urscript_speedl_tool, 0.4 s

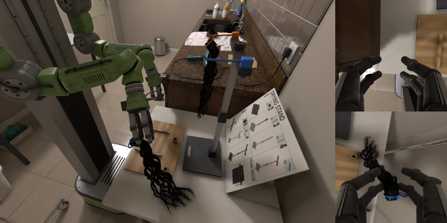R -71 397 326, 22 71 -67, -2 -68 -73, 42, tips 18 -29 147, 18 29 146, -18 21 146, -18 -21 145. L -36 520 743, 28 96 2, -27 10 -96, 40, tips 19 28 147, 18 -28 147, -18 -28 147, -18 28 147. Base. Camera 650, 0 65 76, 100 0 0

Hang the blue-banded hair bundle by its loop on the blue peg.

speedl(in_tool([0.130, 0.097, -0.160, -0.51, 0.03, -0.46]), a=5) # right
rq_move(171) # right
set_thumb([0.000, 0.000, 0.000]) # right
set_index([0.000, 0.000, 0.000]) # right
set_middle([0.000, 0.000, 0.000]) # right
set_ring([0.000, 0.000, 0.000]) # right
speedl(in_tool([-0.001, -0.001, 0.001, 0.00, 0.00, 0.00]), a=5) # left
rq_move(175) # left
set_thumb([0.000, 0.000, 0.000]) # left
set_index([0.000, 0.000, 0.000]) # left
set_middle([0.000, 0.000, 0.000]) # left
set_ring([0.000, 0.000, 0.000]) # left
set_base([0.000, 0.000, 0.000])
